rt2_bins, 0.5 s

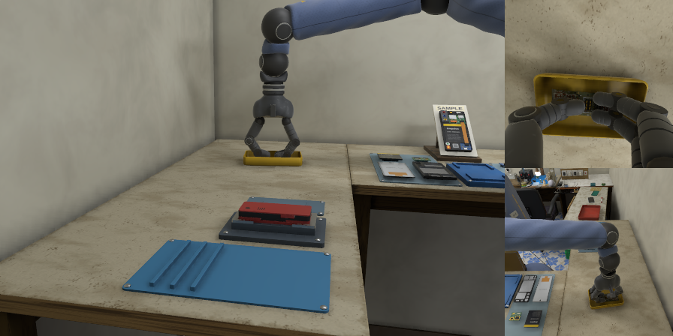R 774 -584 11, 0 1 -100, -99 -17 0, 10, tips 0 -18 159, 15 16 160, -15 15 160. Camera 573 552 251, 22 -95 -23, -97 -22 1

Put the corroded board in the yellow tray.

0 128 128 125 128 128 128 235 128 120 131 128 135 130 128 134 130
